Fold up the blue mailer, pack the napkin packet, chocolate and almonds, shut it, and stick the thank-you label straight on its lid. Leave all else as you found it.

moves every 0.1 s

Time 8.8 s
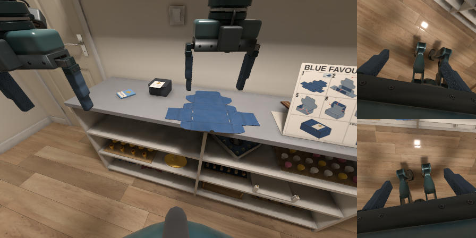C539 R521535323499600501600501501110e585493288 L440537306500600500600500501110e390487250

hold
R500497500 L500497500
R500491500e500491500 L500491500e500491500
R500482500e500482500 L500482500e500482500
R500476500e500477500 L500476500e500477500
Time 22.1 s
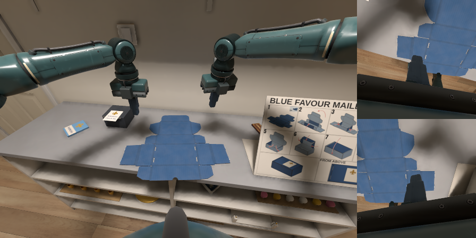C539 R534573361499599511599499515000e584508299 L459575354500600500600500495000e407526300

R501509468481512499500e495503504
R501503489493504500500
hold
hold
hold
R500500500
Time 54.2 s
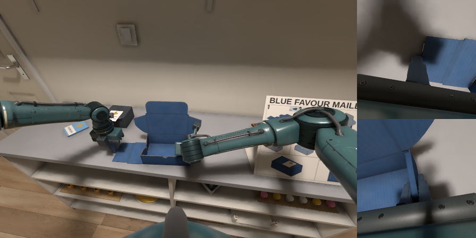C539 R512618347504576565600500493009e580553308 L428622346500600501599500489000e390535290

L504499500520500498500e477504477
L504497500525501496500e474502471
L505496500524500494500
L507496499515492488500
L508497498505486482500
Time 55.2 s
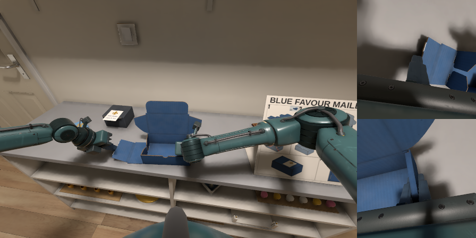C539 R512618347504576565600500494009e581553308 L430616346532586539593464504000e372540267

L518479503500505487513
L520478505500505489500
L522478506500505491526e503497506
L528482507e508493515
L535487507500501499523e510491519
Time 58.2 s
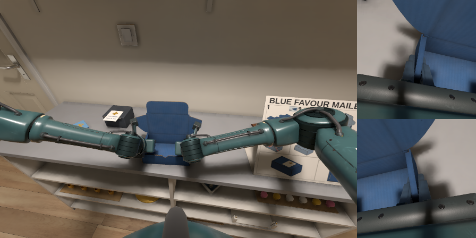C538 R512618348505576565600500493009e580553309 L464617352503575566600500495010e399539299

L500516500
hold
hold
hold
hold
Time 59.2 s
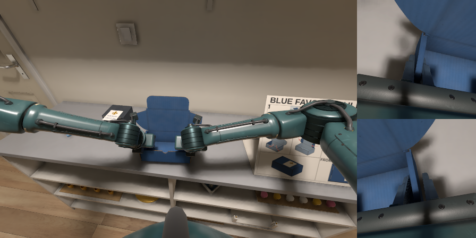C539 R512611345504584554600500493026e582547308 L464611349502584554600501496009e400531297

R502460486477499502540 L495459488477499501540
R517473485486495501540 L474471494485498500540
R534487483495491501540 L450484500494496500540
R543495482500489500540 L437492503500495500540e461502466
R544496483501488500540 L436493506501494500540e466503466
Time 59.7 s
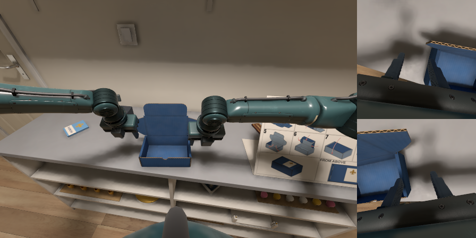C539 R524599337498593536600501504062e597540301 L447598347499594535600500501054e389523286

R544497482501488500537 L438493513502490501540e473505471
R544497482501488501500 L439494520503487502540e482505479
R544496483502488501500 L441494525504484503538e490504488
R544496483502488500500 L442494528505483502500e494503493
R544496483501488500500 L444495529505483502500e498502498
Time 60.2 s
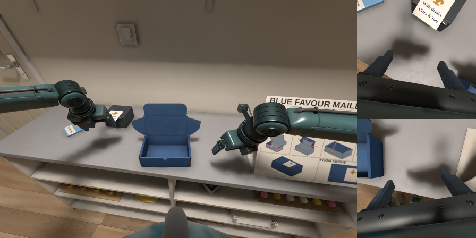C539 R545597328489592537597501524099e621540277 L418594356490592538598502522095e379525276

R544497483501488500500 L443496529504483502500
R544497483501488500500 L444498530504483503500e502510506
R544496483501488500500 L444500530505483503500e504513510
R544496483501488500500 L444505530505483503500e508511513
R544496482501488500500 L443507530505483502500e513510519
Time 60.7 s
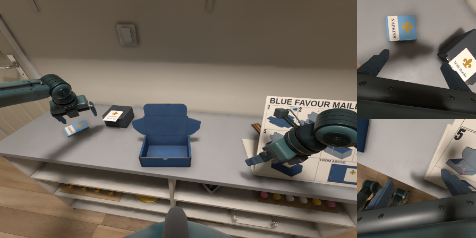C539 R570595318480591536588501547099e634542245 L384594373473588540584502554110e381530280

R544496483501488500500 L444508530505483502500
R541497484501489500500 L447512529505484503500
R525499490501493500500 L461528522504488502500
R509500496 L477542514503493502500
L490532507501497501500
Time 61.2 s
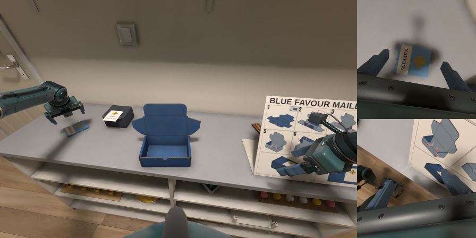C539 R586593311474590534580501560099e634543226 L361603384462585537569500572110e392542292

L498513503
R500500500 L502501502501500500500
hold
hold
L501500500
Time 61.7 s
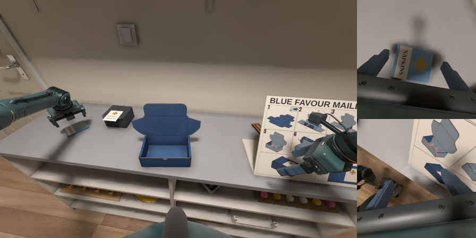C539 R586593311474591534580500560099e634543226 L360609386460584537568500573110e393544293

hold
L501508499
L502524497500499500500
L502531497
L501525498
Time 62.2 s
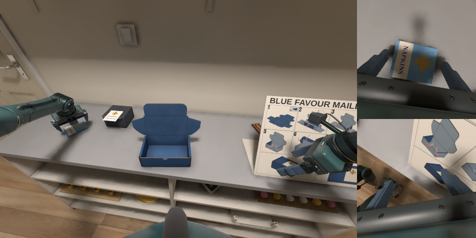C539 R586593311474591534580500560099e634543226 L361615385460584536567500574110e394548294

L500515499
hold
hold
hold
L500500500500500500484
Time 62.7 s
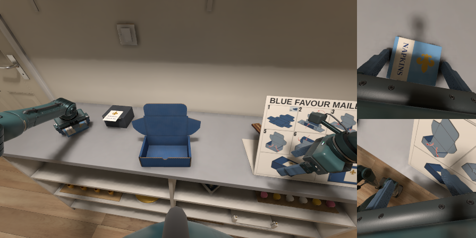C539 R586593311474591534580500560099e634543226 L361620385460584537567500574110e395550294

hold
hold
hold
hold
hold
L500475500500500500494e494480498
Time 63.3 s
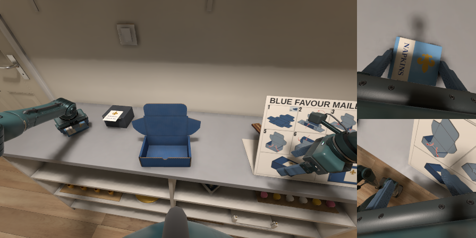C539 R586593311474591534580500560099e634543226 L361620385460584537567500574098e395550294

L502450499
L512443491500503500500
L526454482500506500500
L538471474500510500500
L548486469499513499500
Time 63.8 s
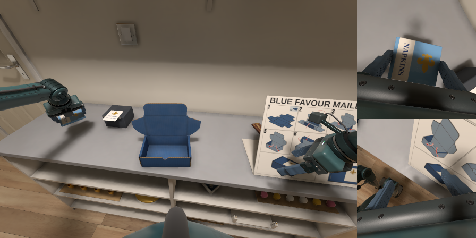C539 R586593311474591534580500560099e634543226 L373596376464584541575500566098e384533283

L552494467499514499500
L553496467499514499500e485493477
L554496466500514500500e489492481
L553496466500514500500
L553496466499514499500
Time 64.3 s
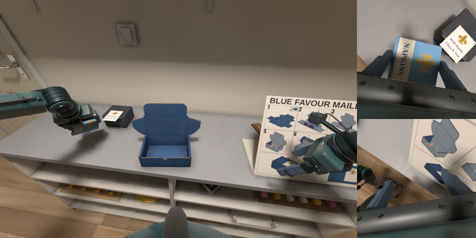C539 R586593311474591534580500560099e634543226 L401594358475584549589500545098e376529271

L553496467499514499500
L555498468500514499500
L555501468500514500500e502497503
L555505469499514500500e505495509
L556505471499514500500e510494516
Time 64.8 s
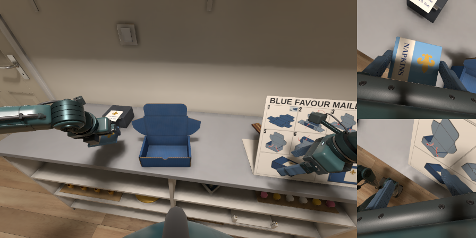C539 R586593311474591534580500560099e634543226 L430594342488584553598500521098e376528271

L558506478499512499500e518493526
L559506487500510499500e529491536
L561505497500508500500
L562504505500506500500
L561504509500505500500
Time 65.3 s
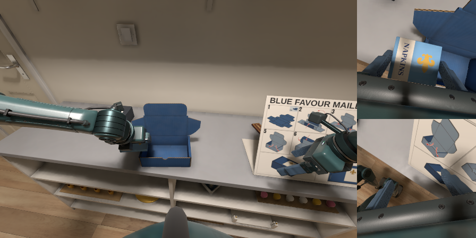C539 R586593311475591534580500560099e634543226 L458596338496584554600501506098e392525290

L561504509500504499500e552499536
L561504509500504499500e554500531
L558503508500504500500e551503525
L536502505500503500500e532504514
L513501502e510501504
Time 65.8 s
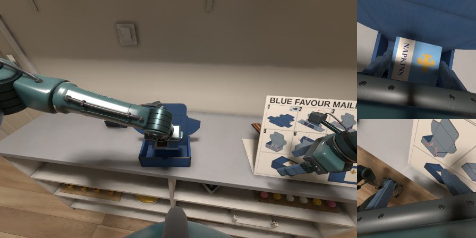C539 R586593311474591534580500560099e633543226 L487598342499584554600501500098e417525305

hold
hold
hold
hold
L499527499
L500552498
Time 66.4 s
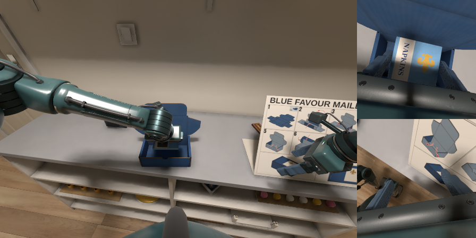C539 R586593311474591534580500560099e634543226 L488598342500584554600500500098e418528306

L501554497e511531508
Re500500499 L501539498
L500521499
L500508499500500500512
L500500500
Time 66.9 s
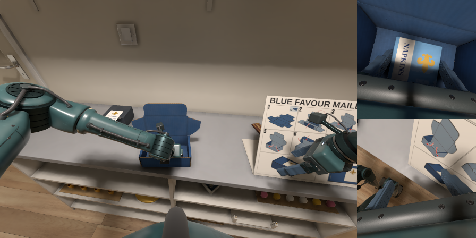C539 R586593311474591534580500560099e634544226 L488619341500584554600500500102e421539308

hold
hold
L500496500
L500476501
L500455501e492470495
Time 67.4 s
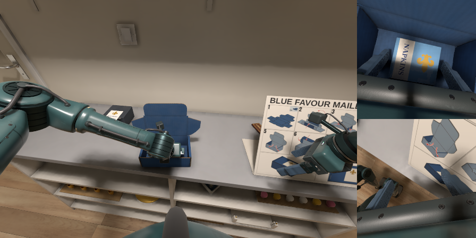C539 R586593311474591534580500560099e634544226 L488616341500584554600500500110e420536307

L500444500e490463492
L496446498e487467490
L477466488497504500500e467477482
L454486478495509501500
L442498472494512501500
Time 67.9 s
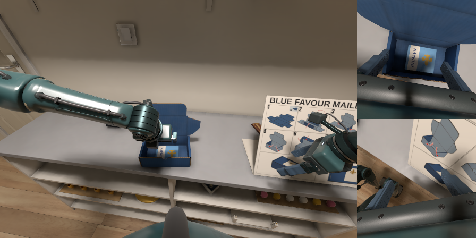C539 R586593311474591534580501560099e634544226 L478594336503586551600500493110e406522299

L442499470493512502500
L443500469493512502500e440504446
L442500470493512502500e444508438
L441499471493511502500
L441499470493511502500
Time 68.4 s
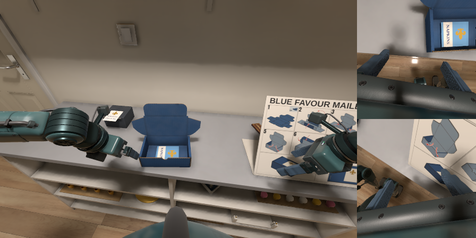C539 R586593311474591534580500560099e634544226 L447593321511591540596501471110e375527269

L442500470494512502500
L447500472494511501500
L466501482496507501500
L487501493498503501500
hold
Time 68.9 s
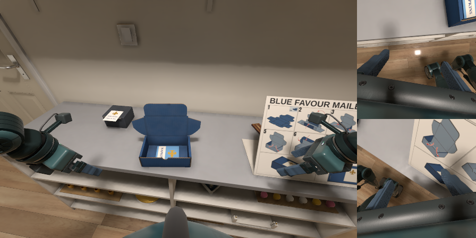C539 R586593311474591534580500560099e634544226 L427593310515594531590500457110e365540240

hold
hold
hold
L499501501
hold
L499500501
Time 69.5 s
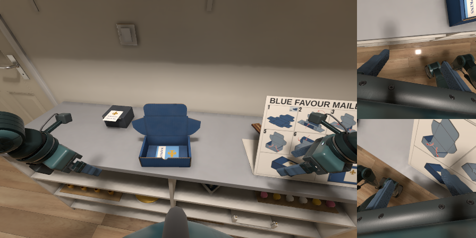C539 R586593311474591534580500560099e634544226 L426593310515594531590500457110e365540241

hold
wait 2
B500499500
B500496499
B500491497
B501487495
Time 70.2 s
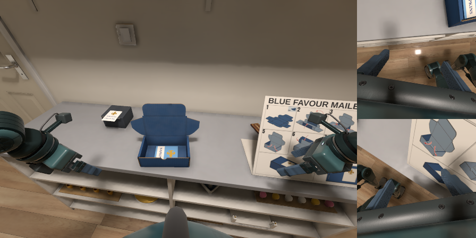C539 R586593311475591534580500560099e634544226 L426593310515594531590500457110e365540241

B501482494
B501478493
B501474492
B502471491
B502468489
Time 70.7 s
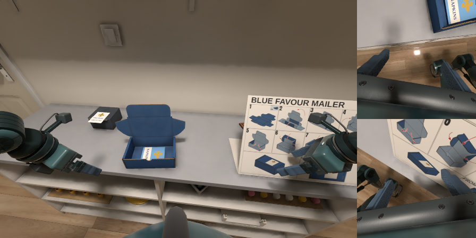C539 R586593311474591534580500560099e634544226 L426593310515594531590500457110e365540241

B502466488
B501464488
B501463488
B502461488
B502461487
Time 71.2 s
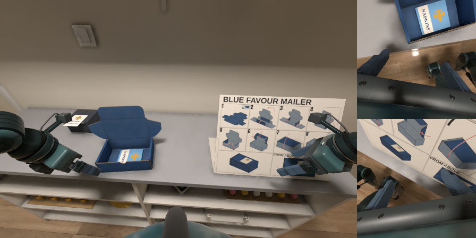C539 R586593311474591534580500560099e634544226 L426593310515594531590500457110e365540241

B502462487
B502463488
B502465489
B501466489
B501469490
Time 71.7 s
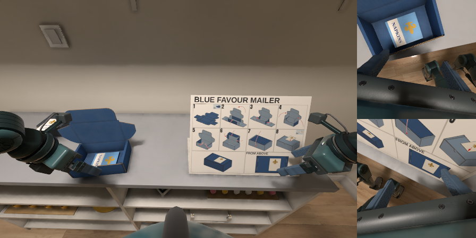C539 R586593311474591534580500560099e635544225 L426593310514594531590500457110e367540241

B501472491
B501476492
B501479493
B501483494
B501488496
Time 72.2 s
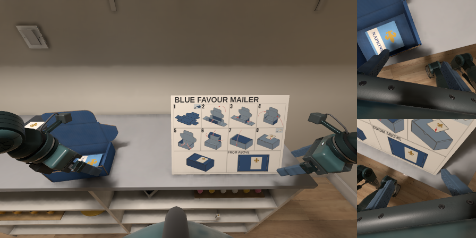C539 R586593311474591534580500560099e633544226 L426593310514594531590500457110e365540241

B501493497
B500496499
B501495500
B503490499
B506483498
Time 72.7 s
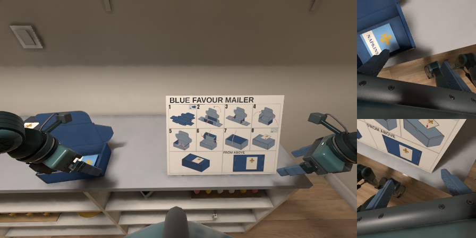C539 R586593311475591534580500560099e634544226 L426593310515594531590500457110e365540241

B507476498
B509471498
B510467497
B510466497
B510466497
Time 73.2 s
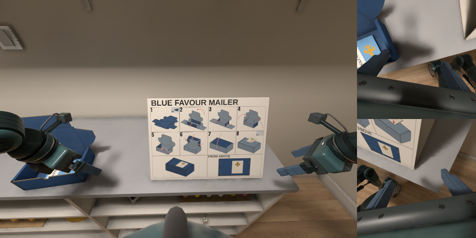C539 R586593311474591534580500560099e634543226 L426593310515594531590500457110e365540240

B509469497
B508473497
B507478498
B505484499
B503491499
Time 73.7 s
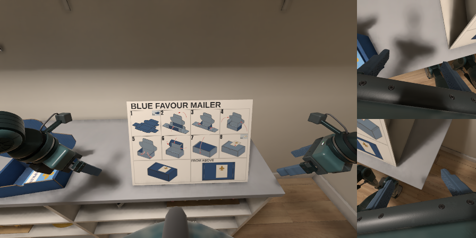C539 R586593311474591534580500560099e633544226 L426593310514594531590500457110e365540240

hold
hold
hold
hold
hold
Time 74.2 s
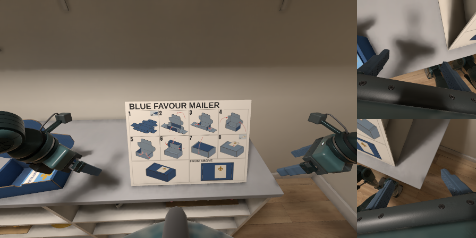C539 R586593311474591534580500560099e634544226 L426593310515594531590500457110e365540241

R500503522503500502496 L504503521504502498500
R501506544506500504500 L508505542508503496500
R501509555507500505500 L510507553509503495500
R501508554508500506500 L511506552509504495500
R498508553508500506500 L512506551510504495500e510489533
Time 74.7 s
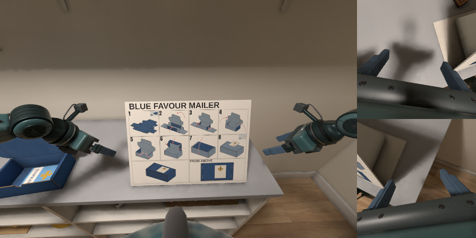C539 R586596334467584543580500560095e634542240 L431596333523588542588500452110e367535253

R495509553508500506500 L515508551510505495500
R489510552507497505500 L518509549509510494500
R484511551506493504500e488501547 L522511547507516494500
R477512548505490504500e483503550 L525512545507520494500
R473513545504489504500e479507549 L529514543507521494500
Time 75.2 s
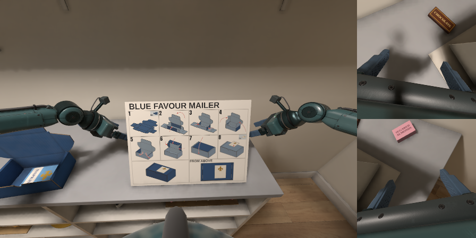C539 R578602361455576547573501569095e628544264 L442601358544578545573499431110e376534273

R469514542504488503500 L533515538506521494500
R466513540504488503500 L537515534506522494500
R462514536503490503500 L542515526504520495500
R459514533503491503500 L547514518503517497500
R458513529502492502500 L548512511502515498500
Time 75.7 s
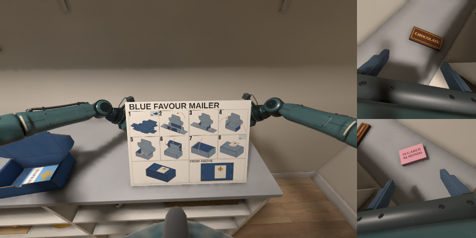C539 R561609379443571541559500581095e613552287 L461608371562571532547499412110e391548291

R460512524501494501500e466513529 L545512507501513498500
R467509518501495501500e471508523 L536509504501510499500
R477507512501497501500e479506515 L526506502501507499500
R489503506e490504506 L513502501
R496501502501500500500e497501502 L504502500500501500500
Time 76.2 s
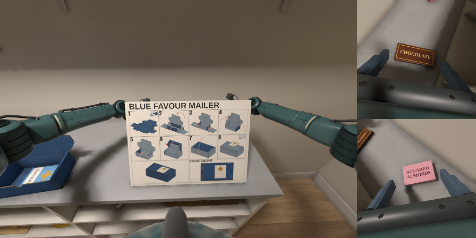C539 R547613388439570538553500585095e600557297 L478612373568569523531500405110e403555299

hold
hold
R495506505 L508505503500499500500
R490512510500499500500 L516511506
R487514511 L519513507e518505508
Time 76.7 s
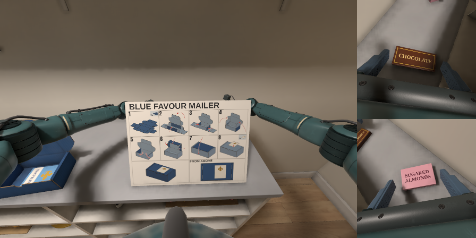C539 R544616390438569537552500586095e596559299 L482616375568570523532500405110e406557300

R489512509 L515512506
R491510506 L511510504
R492509505 L509509503
R495505503 L506505502
hold
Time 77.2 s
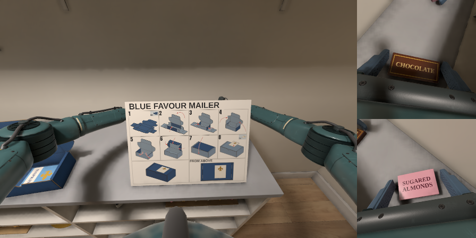C539 R540620393438569537552500585095e589562302 L487620377568570523532500405110e413559303

R500501500
R500501500500500500473 L500500500500500500483
hold
hold
hold
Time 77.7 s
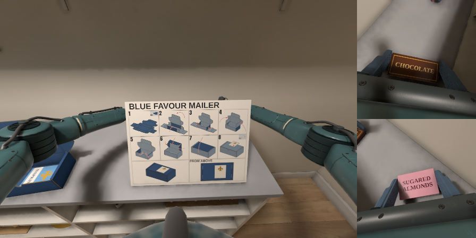C539 R540620393439569538552500585075e589562302 L487620377568570523532500405099e413559303

hold
hold
L500500500500500500490
R500501500500500500490
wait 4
R515487491 L484487496500499500500
R530474482499501500500 L468475491500498500500
R540470477500504500500e547477475 L457473490500494500500e460478483
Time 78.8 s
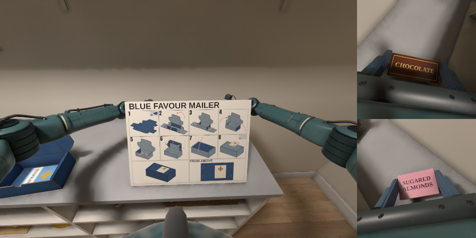C539 R546615389439570538553500585074e598559298 L481615375568570524534500406099e406556300

R541479474500506500500e544479471 L454481491499490500500e461480479
R543485472499507500500 L451487492499488501500e463483475
R542486470499507499500 L451488490499487501500e465483473
R539486467498507498500 L454487485499486501500e467479471
R537487464497508498500 L457487479498484502500
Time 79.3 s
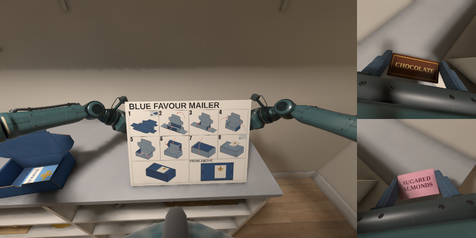C539 R570606372446572545564500577074e619549280 L453606368558571539556499417099e386546287

R534486462497509498500 L462486471497482503500
R531487459497509497500 L466486465496480504500
R527487457497509497500 L471486462496479504500
R523488454497509497500 L474487459496480504500e478495459
R518489452496505496500 L478488456496483503500e480504457
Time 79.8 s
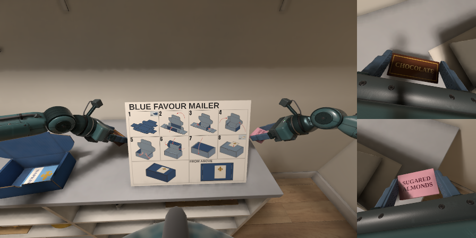C539 R583600351457576549575500566074e631543255 L438600351539577551580500440099e372535266

R512490450496501496500 L481490455496486503500
R507491449495498496500 L487492453496491503500
R503492448495497496500 L491493451496494503500
R500493447495497496500 L494495450496496502500
R499493447495497496500 L496496453496497502500
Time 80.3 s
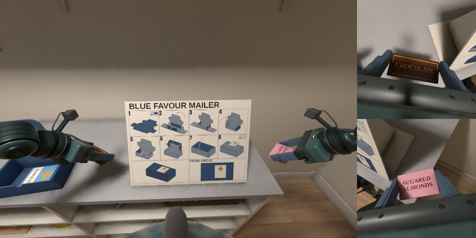C539 R586595321463583542574500567074e634542231 L431595323526582551589500455099e365540243

R499493448495497496500e494502457 L497498470
R499494451495497496500e493504459
R499496470e494503476
R500499489498499499500
L500500500
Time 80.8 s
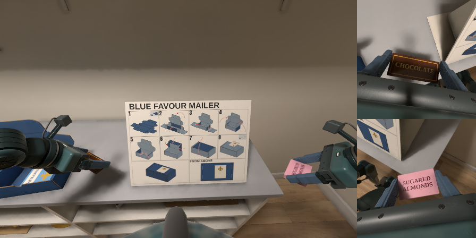C539 R586593305466587536573500569074e632544215 L431595318525583550589500455099e364543237

hold
hold
hold
B500501500
B500503501
B499506501
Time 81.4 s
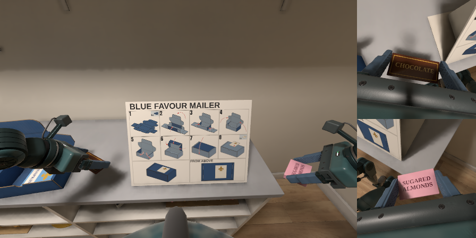C539 R586593305465587536572500569074e632544215 L431595318525583550589500455099e365543237

B499509502
B498512503
B498515504
B498518504
B498521505
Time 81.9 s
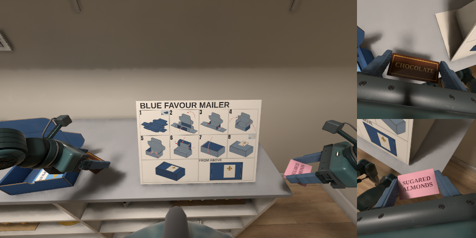C539 R586593305465587536572500569074e633544215 L431595318525583550589500455099e366543237

B497524505
B496526506
B496528507
B496530507
B496532507
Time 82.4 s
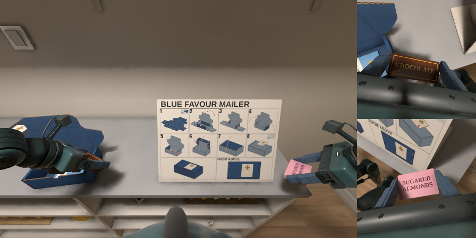C539 R586593305465587536572500569074e633544215 L431595318525583550589500455099e366543237

B496534508
B495536509
B495537509
B495538509
B495539509
